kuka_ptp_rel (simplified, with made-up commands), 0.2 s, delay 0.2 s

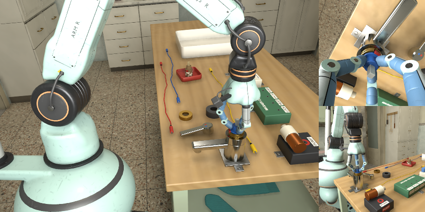R joints 89 22 109 12 50 -110, -4 -460 115, 0 0 -100, 97 23 0, 17, tips 0 -18 145, 14 8 145, -13 8 145. Torso joints 246. Base. Camera -596 -329 562, 84 11 -54, 9 -99 -7

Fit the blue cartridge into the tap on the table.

PTP_REL {A1 0.22, A2 -0.84, A3 -0.50, A4 -0.22, A5 1.30, A6 0.13}
GRIP(14.1)
SET_thumb({thumb_x 0.0, thumb_y -18.0, thumb_z 9.4})
SET_index({index_x 21.6, index_y 13.9, index_z 15.0})
SET_middle({middle_x -21.0, middle_y 13.0, middle_z 14.4})
